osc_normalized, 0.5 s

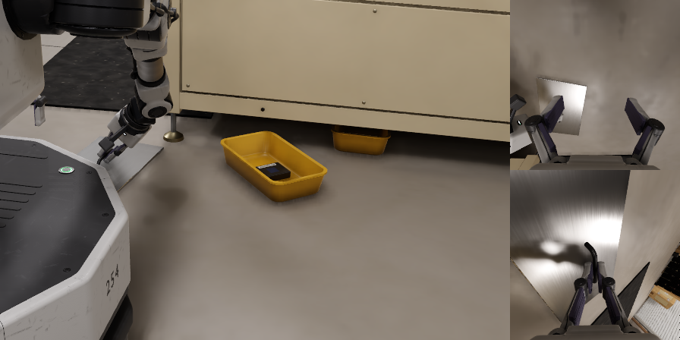R 698 -27 31, 29 57 -77, 10 78 62, 7. L 537 104 157, 0 0 -100, 0 100 0, 96. Camera -715 -532 724, 89 11 -44, 14 -99 5

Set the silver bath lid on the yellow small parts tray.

[0.016, -0.124, 0.339, -0.006, 0.001, -0.211, 1.00, 0.000, 0.000, 0.000, 0.000, 0.000, 0.000, -1.00]
